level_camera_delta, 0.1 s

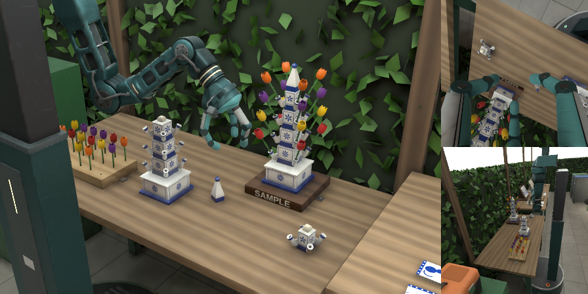R 19 545 1122, 21 98 1, -72 15 67, 61, tips 0 -39 152, 34 20 153, -34 19 152. Base. Camera 836, -1 45 89, 100 1 0

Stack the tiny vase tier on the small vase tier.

R501516501500500500500t500500500i500501500m499500500 B500500500
